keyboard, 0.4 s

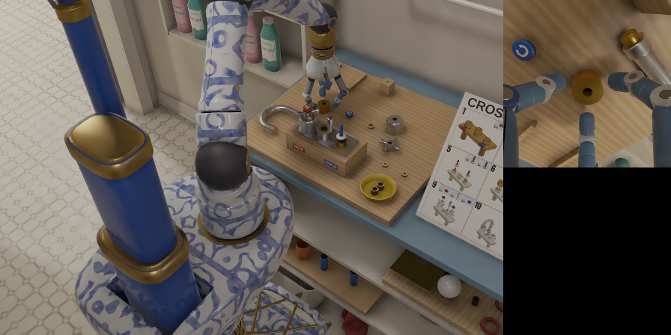R 96 1002 1258, 0 100 0, -88 0 47, 49, tips 0 -33 147, 28 16 147, -28 16 147. Base. Camera 1799, -7 70 71, 99 10 0

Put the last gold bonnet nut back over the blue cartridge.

> f11 x16 thumb 0 7 0 index -7 -4 0 middle 7 -4 0
